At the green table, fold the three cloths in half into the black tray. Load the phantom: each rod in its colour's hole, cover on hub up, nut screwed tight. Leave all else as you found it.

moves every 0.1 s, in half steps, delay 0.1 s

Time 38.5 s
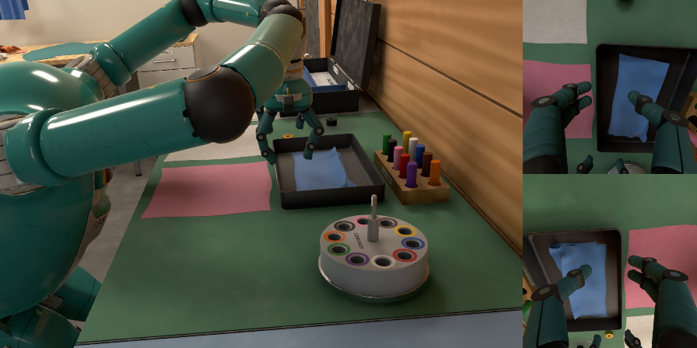C524 R506582457500600500400500497052t500465645i512533647m488533646e483538389 L505583502500600500600500503051t500535645i512466647m488466647e457520559

R426502494 L424504491e476486523
R426502492 L426504494e476488523
R426500492 L426500494500502502500
R426500492502502502500 L426502492499502504500
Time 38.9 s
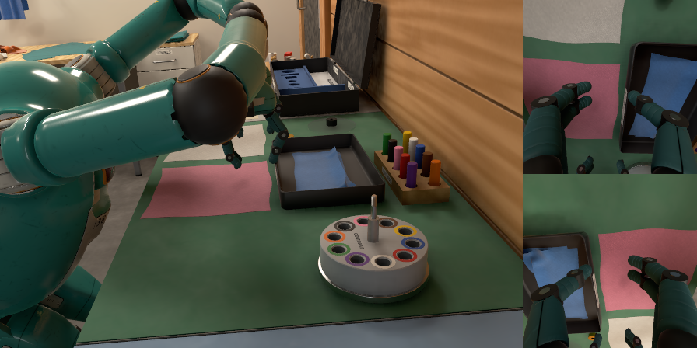C524 R488582455500600500400500498052t500465645i512533647m488533646e481536382 L486583500500600500600500501051t500535645i512466647m488466647e451516566

R426506492 L426506492
R428512492 L428512494
R436528494e497498493 L436528494
R448544495 L448544495
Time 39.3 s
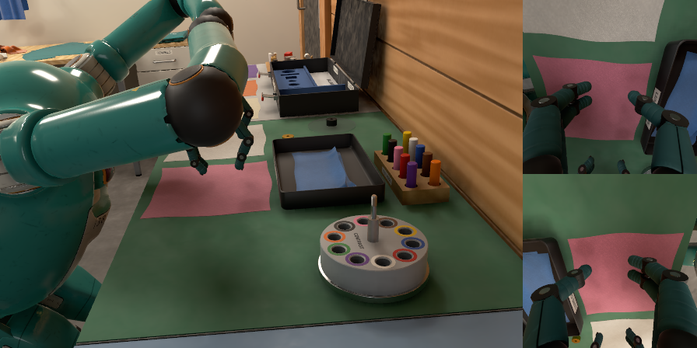C524 R472586453499600500400499499052t500465645i512533647m488533646e480535380 L470586499499600500600501501051t500535645i512466647m488466647e448515569

R464552496 L464556496
R476554499 L476556497e511514496
R486546499 L486546499e510510494
R490532500 L490530498
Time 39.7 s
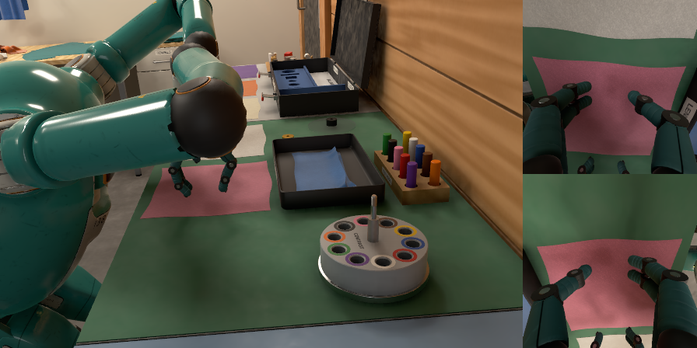C524 R466597453499600500400499499052t500465645i512533647m488533646e481540380 L464598498498600500600502501051t500535645i512466647m488466647e450518568

R496516499 L494516499
hold
R500500500
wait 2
R500506500 L502504500
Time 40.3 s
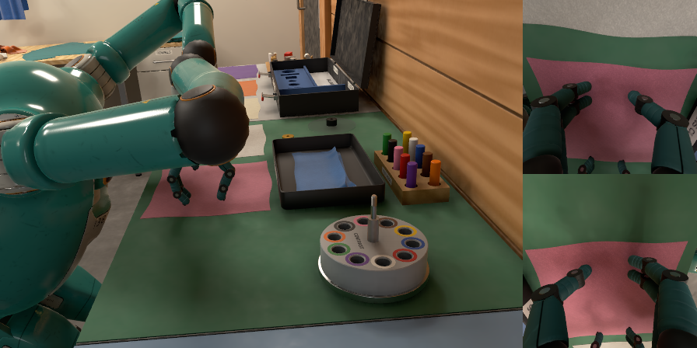C524 R465599453498600500400498499052t500465645i512533647m488533646e482542380 L463600498498600500600502501051t500535645i512466647m488466647e450519568

R500510500 L500510500
R500512500 L500514500
R500512500 L500512500
R500510500 L500508500
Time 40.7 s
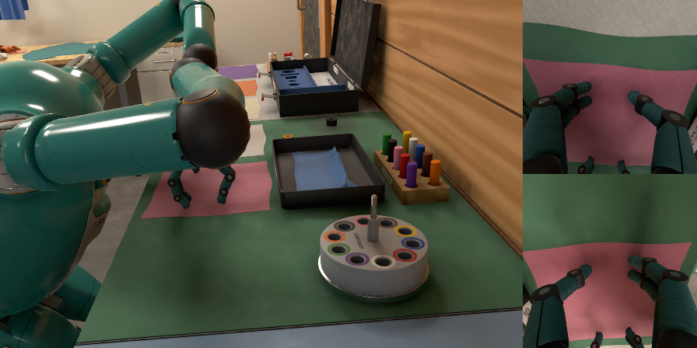C524 R465602453498600500400498499052t500465645i512533647m488533646e482543380 L463602498498600500600502501051t500535645i512466647m488466647e451520568

R500506500 L500506500
R500506500 L500506500
R500506500 L500506500
R500506500
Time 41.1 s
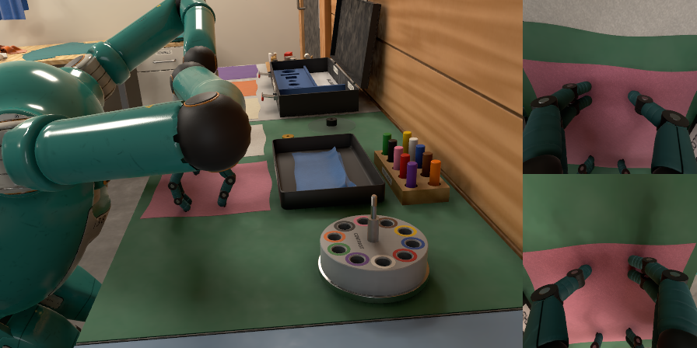C524 R465603453499600500400499499052t500465645i512533647m488533646e482544380 L463603498498600500600502501051t500535645i512466646m488466647e451520568

hold
hold
Ri500501500
hold
Lm500499500
L500504500
hold
Li500499501
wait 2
Rt500502500i500499500m500499500 Lt500497500i500502500m500502500
Rt500507499i500495499m500495499 Lt500490498i500507499m500507499
Rt500512498i500490499m500491499 Lt500484497i500512498m500512498
Rt500516497i500488498m500489498 L500506500t500484497i500513498m500512498
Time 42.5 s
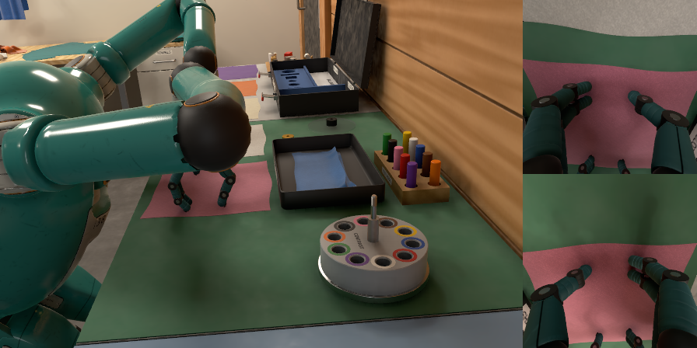C524 R465603453499600500400499499049t500466645i512532646m488531646e482544380 L463603498498600500600502501045t500531645i512467646m488469646e452520568

Rt500517496i500486498m500487498 Lt500486496i500516497m500512498
R502506498t500508499i500490499m500493499 Lt500494499i500512498m500507499
Rt500499502i500496501m500499501 Lt500499501i500508500m500503501
Ri500497501 Lt500502502i500503501
